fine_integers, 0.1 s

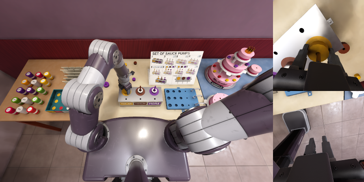R 139 -414 318, 0 0 -100, 0 -100 0, 21. L 414 81 131, -1 0 -100, 74 67 -1, 53. Base. Head 0 62. Camera 5 -1 888, 47 0 -88, 0 -100 0
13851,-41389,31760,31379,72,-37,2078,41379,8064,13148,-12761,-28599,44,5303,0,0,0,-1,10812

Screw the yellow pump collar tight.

13861,-41387,31756,31371,71,-41,2078,41442,8078,13091,-18661,-25175,126,4407,1,4,0,5,10812
